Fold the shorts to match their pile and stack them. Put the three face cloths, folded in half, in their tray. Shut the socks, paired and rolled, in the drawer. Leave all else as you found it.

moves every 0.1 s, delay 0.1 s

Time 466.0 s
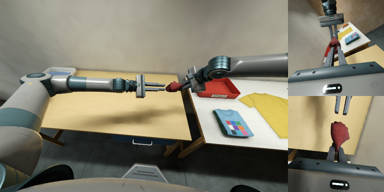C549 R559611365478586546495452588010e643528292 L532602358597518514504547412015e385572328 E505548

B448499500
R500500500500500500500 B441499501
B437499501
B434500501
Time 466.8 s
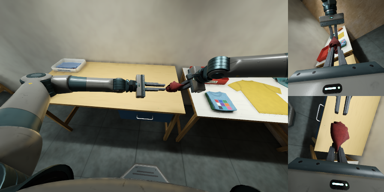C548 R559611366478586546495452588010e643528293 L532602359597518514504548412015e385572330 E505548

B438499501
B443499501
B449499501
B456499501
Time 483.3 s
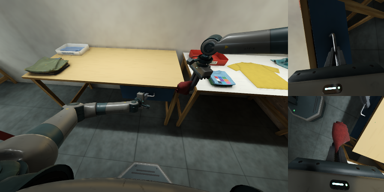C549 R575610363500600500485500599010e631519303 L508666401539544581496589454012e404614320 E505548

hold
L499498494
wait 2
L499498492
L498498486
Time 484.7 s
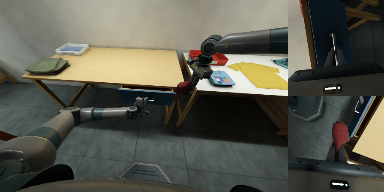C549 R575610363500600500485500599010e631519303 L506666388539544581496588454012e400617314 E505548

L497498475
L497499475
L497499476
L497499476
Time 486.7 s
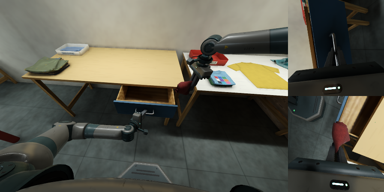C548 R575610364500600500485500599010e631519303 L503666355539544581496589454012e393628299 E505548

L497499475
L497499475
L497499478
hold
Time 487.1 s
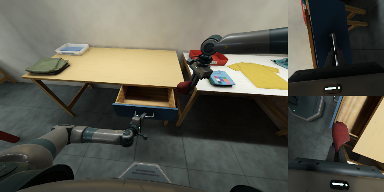C548 R575610364500600500485500599010e631519303 L503666348539544581496589454012e392630296 E505548

hold
hold
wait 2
L499499493
L498499491
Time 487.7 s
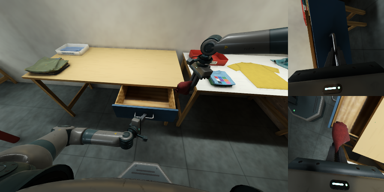C548 R575610364500600500485500599010e631519303 L503666347539544581496589454012e392630295 E505548

L498499489
L498499488
L498499487
L498499487
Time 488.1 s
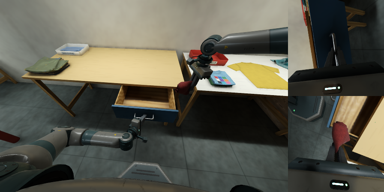C548 R575610364500600500485500599010e631519303 L502666345539544581496589454012e392631294 E505548

L498499487
L498499488
L498499488
L498499487
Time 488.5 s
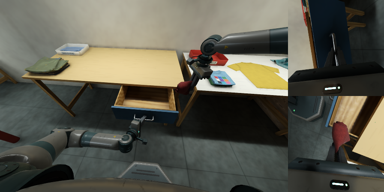C548 R575610364500600500485500599010e631519303 L502666343539544581496589454012e392632293 E505548

L498499487
L498499487
L498499487e499501499
L498499488e499501499
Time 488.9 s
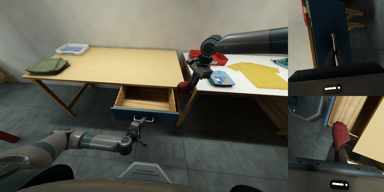C548 R575610364500600500485500599010e631519303 L502666340539544581496589454012e391633291 E505548

L498499488e499501499
L498499488e499501497
L498498489e499500497
L498498491e499500498
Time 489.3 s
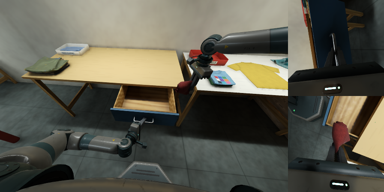C548 R575610364500600500485500599010e631519303 L502666338539544581496589454012e391633290 E505548

Le499499500
hold
hold
R490498500499507502500
R481498501498513503500
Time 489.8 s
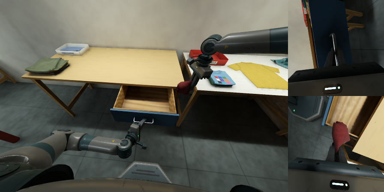C548 R574610364499600500487500599010e630519303 L502666337539544581496589454012e391633290 E505548

R474498502498518505500
R472499502498520505500 L498498495500500500500
R471499502498521506500
R471498502498521506500
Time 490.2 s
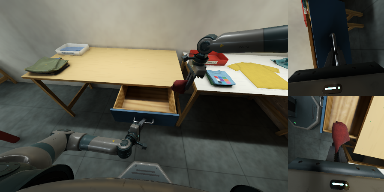C548 R566610365494600498508502600010e627519307 L502666337539544581496589454012e391633290 E505548

R471498503498521506500e487499511
R471498503498521506500
R471498503498521506500
R471498503498521506500
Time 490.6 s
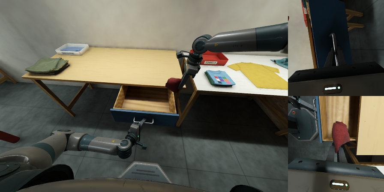C548 R557610366487599498531506595010e623519310 L502666337539544581496589454012e391633290 E505548

R471498503498521506500
R472498503498521506500
R472498503498521506500
R472498504498521506500
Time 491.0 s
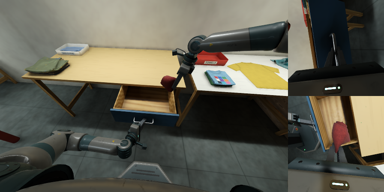C548 R547610368480598500552511584010e620518312 L502666337539544581496589454012e391633290 E505548

R472498504498521506500e486497508
R470499504498521506500
R467502503496520507500
R463506502493520509500
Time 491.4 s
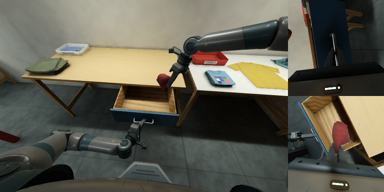C548 R538609370474596502570517569010e616517314 L502666337539544581496589454012e391633290 E505548

R460510502492519511500
R459511502491519512500
R458511502491519513500
R458511502491519513500
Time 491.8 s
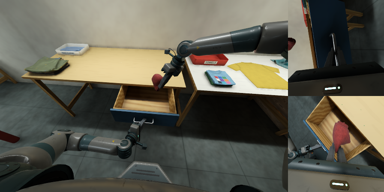C548 R524613370462593499580533551010e611522319 L502666337539544581496589454012e391633290 E505548

R459511503491519513500
R459511503492519512500
R459511502491519512500e486517512
R459510503491519512500
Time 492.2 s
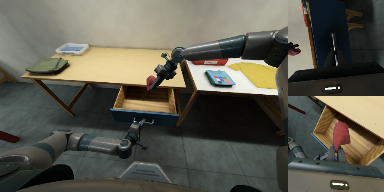C548 R511618372450586500583548529010e607528323 L502666337539544581496589454012e391633290 E505548

R458510503491519513500
R459510504492519513500
R459511504491520513500
R462510504492518512500
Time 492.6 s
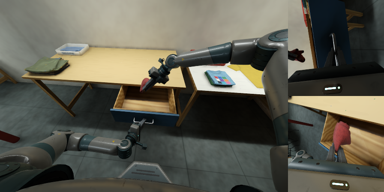C548 R497622373438579503579561505010e603534326 L502666337539544581496589454012e392633290 E505548

R473507502494513508500
R485502500497507505500
R495499499499503502500
hold
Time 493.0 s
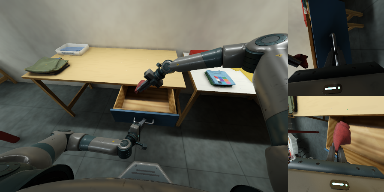C548 R490624374433574507574567493009e600536328 L502666337539544581496589454012e392633290 E505548

hold
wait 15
R494508497
R488518495
R483527494
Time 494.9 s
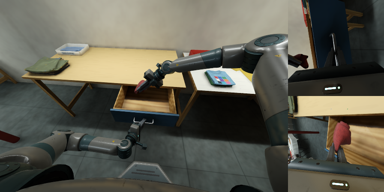C548 R489626374433574506574567493009e598538329 L502666337539544581496589454012e391633290 E505548

R482529494
R482529493500501500500
R483529493
R486528495
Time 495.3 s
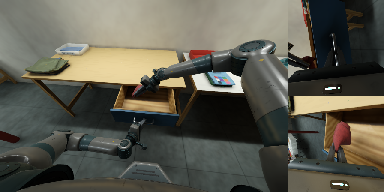C548 R483636372433574507574567493009e592543332 L502666337539544581496589454012e392633290 E505548

R490529497
R492528499
R494528499
R494529500
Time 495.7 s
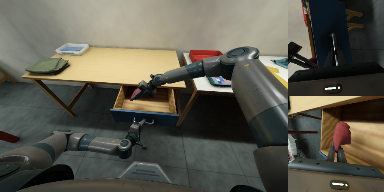C548 R480646372434574507574567492009e588550333 L502666337539544581496589454012e392633290 E505548

R494529500
R494529500
R494528499
R494528499
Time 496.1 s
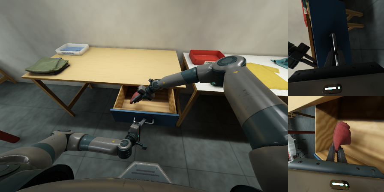C548 R478656372433574507574567492009e585558334 L502666337539544581496589454012e392633290 E505548

R494527499
R496519499
hold
hold
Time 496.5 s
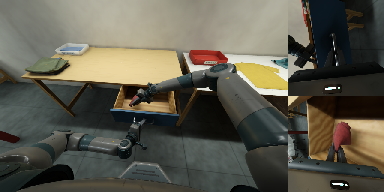C549 R477664372433574507574567492009e583565334 L502666337539544581496589454012e392633290 E505548

R500499499
hold
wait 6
R501499499
R502501499
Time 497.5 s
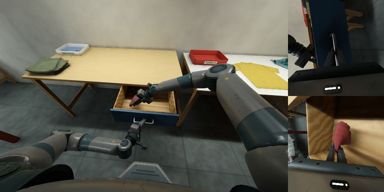C548 R477664372434574507574567492009e583565334 L502666337539544581496589454012e392633290 E505548

R503503498
R503505498
R503505498
R503505498
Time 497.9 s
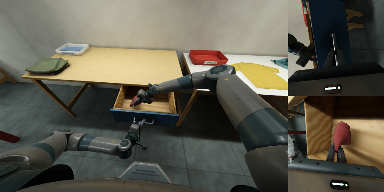C548 R478666372434574507574567492009e583566333 L502666337539544581496589454012e392633290 E505548

R504505498
R504506498
R504506499
R504505499
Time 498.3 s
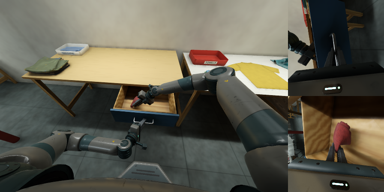C548 R479668372434574507574567492009e584568333 L502666337539544581496589454012e392633290 E505548

R505503499
R506502498
R507502498
R507502497
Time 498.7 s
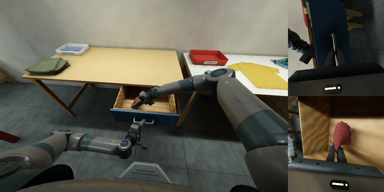C548 R481669372434574507574567492009e586570332 L502666337539544581496589454012e392633290 E505548

R507502497
R506502498
R507502498
R507502498
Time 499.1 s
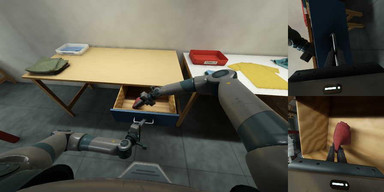C548 R483670372434574507574567492009e588571332 L502666337539544581496589454012e392633290 E505548

R507502498
R507502498
R506502498
R506501498
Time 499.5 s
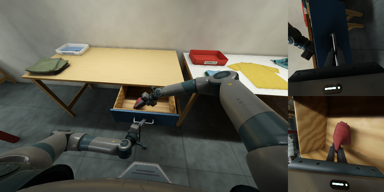C548 R485672371434574507574567492009e590572331 L502666337539544581496589454012e392633290 E505548

R506501498
R507502498
R507502498
R507502498
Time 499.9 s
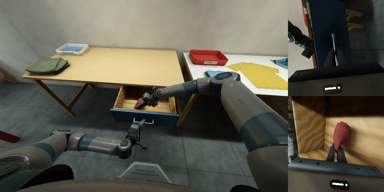C548 R488673371434574507574567492009e591573330 L502666337539544581496589454012e392633290 E505548

R506502499
R506502499
R506502499
R506502498
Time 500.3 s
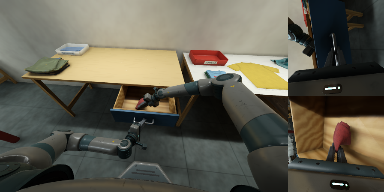C548 R490674371434574507574567492009e593574329 L502666337539544581496589454012e392633290 E505548

R506502498
R506502498
R507502499
R506502499
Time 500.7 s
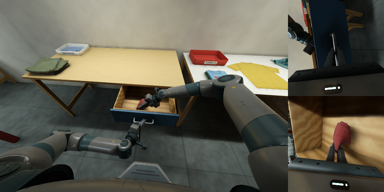C548 R492675371434574507574567492009e595575329 L502666337539544581496589454012e392633290 E505548

R505501498
R502500498
hold
hold
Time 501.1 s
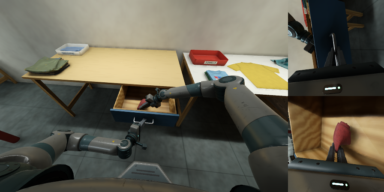C548 R493676371434574507574567492009e596575328 L502666337539544581496589454012e392633290 E505548

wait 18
R500499499
R501500499
R503502498
R504503498
R504503498
R504503499
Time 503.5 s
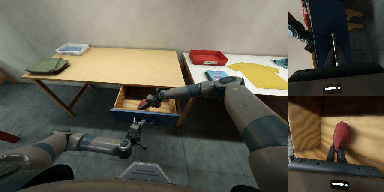C548 R494677370434574507574567492009e596577328 L502666337539544581496589454012e392633290 E505548

R504503499
R504504499
R504503499
R504503499
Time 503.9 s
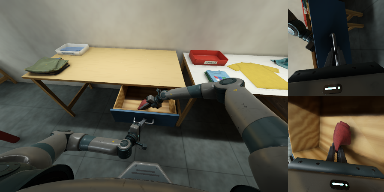C548 R495678370434574507574567492009e597578327 L502666337539544581496589454012e392633290 E505548

R504503498
R503504498
R503503498
R503503499
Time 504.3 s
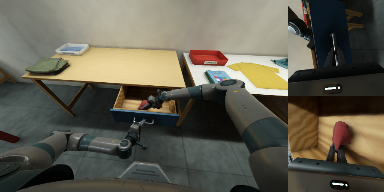C548 R497680370433574507574567492009e598580326 L502666337539544581496589454012e391633290 E505548

R503503499
R504503498
R503503498
R503502498500500500500
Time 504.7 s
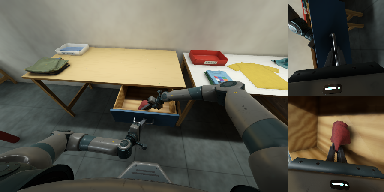C548 R498681370433574507574567492009e599581325 L502666337539544581496589454012e392633290 E505548

R501501499
hold
R500499499
hold
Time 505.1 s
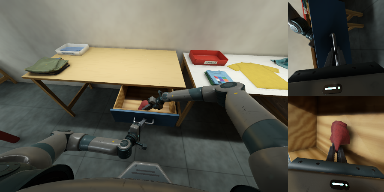C548 R498682370433574507574567493009e599582325 L502666337539544581496589454012e391633290 E505548

R500499499500500500510
R500498499500500500509
R500497499500500500509
R500496499
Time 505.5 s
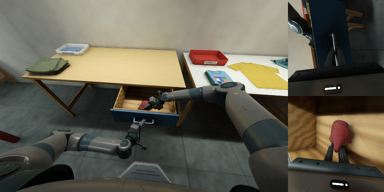C548 R498681370433574507574567493029e599581325 L502666337539544581496589454012e391633290 E505548

R500497499500500500508
R499496499
R501498499
hold
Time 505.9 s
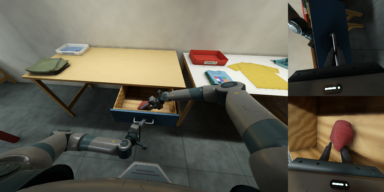C548 R498681370433574506574567493036e600581325 L502666337539544581496589454012e392633290 E505548

hold
R499497495
R499497490
R498496486
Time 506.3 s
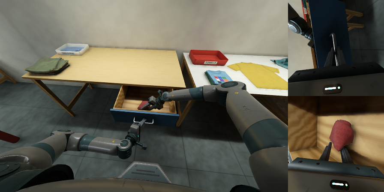C548 R498680369433574506574567492037e600580325 L502666337539544581496589454012e391633290 E505548

R499496484
R499493486
R501490490
R502486494
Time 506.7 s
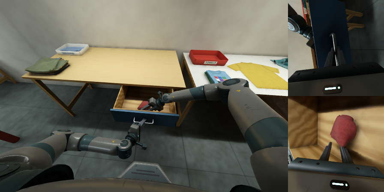C548 R498679365433574507574567492037e601576326 L502666337539544581496589454012e391633290 E505548

R503484497
R503483497
R503482497500499500521
R502483498500499498500
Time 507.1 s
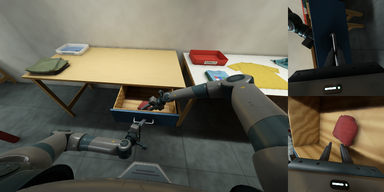C548 R499674364433574507574567493057e602571327 L502666337539544581496589454012e391633290 E505548

R502484500500500495500
R500485501499500493500
R500485502499500492500
R500485502499500492500
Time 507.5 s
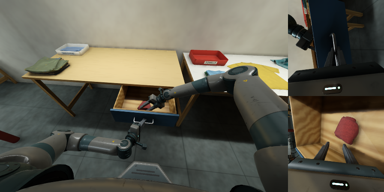C548 R500669365438578506578562492058e598561330 L502666337539544581496589454012e392633290 E505548

R500485502499500491500
R500485502499500491500
R501485503499500491500
R501485503500500491500
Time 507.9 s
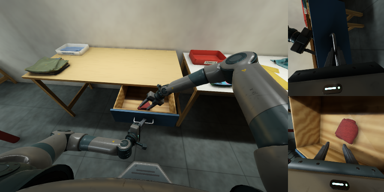C548 R500664366446584505583554491058e591549333 L502666337539544581496589454012e392633290 E505548

R501485502500500491500
R501485502499500491500
R500485502499500491500e482481502
R501488502499500493500e488488501
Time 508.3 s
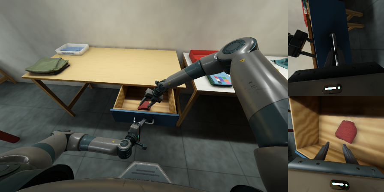C548 R500660367455589504589546491058e583539334 L502666337539544581496589454012e392633290 E505548

R500492501
hold
L499499497
hold
